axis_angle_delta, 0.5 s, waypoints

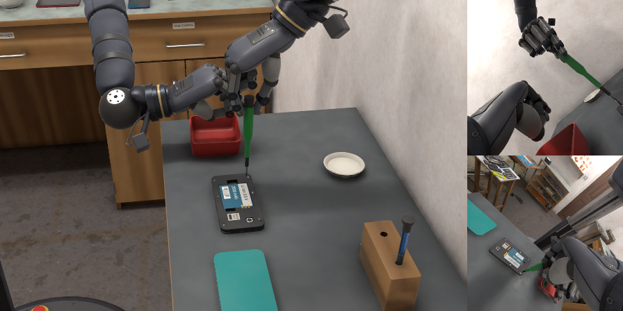R 475 -36 1023, -4 5 -100, -95 -32 2, 1, tips 16 37 125, 16 61 125, 7 45 63, -10 43 56, -22 42 51. L 465 77 961, 83 26 -49, -51 2 -86, 0, tips 21 -44 81, 17 -48 124, 6 -44 74, -10 -40 66, -23 -38 60. Base. Camera 509 -868 1489, -6 83 -56, 100 7 -1

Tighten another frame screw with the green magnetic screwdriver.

right position: 0.1 -0.5 0.7; rotation: -0.63 -0.59 -0.50 0.2; gripper: 0.0; thumb: 0.3 1.9 -0.7; index: 0.3 -1.8 -0.7; middle: 0.0 0.0 0.0; ring: 0.0 -0.1 0.0; little: 0.1 -0.1 0.1
left position: 0.3 -1.5 0.0; thumb: 0.0 0.0 0.0; index: 0.0 0.0 0.1; middle: 0.0 0.0 0.1; ring: 0.0 0.0 0.0; little: 0.0 0.0 0.0
base: 0.0 0.0 0.0
